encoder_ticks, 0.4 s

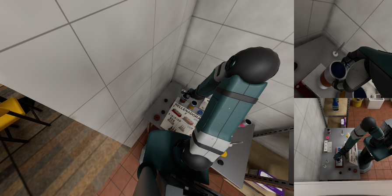R joints 8 32 132 -17 11, 509 -38 205, -4 12 -99, 96 -29 -7, 40, tips 15 20 124, 23 79 125, 6 71 125. Torso joints 755. Base. Camera 6 189 931, 49 12 -86, 24 -97 0
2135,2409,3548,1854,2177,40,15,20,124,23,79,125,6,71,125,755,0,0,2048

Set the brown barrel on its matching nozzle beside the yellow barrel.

2134,2420,3596,1736,2179,26,18,44,118,22,61,122,6,67,123,755,0,0,2048
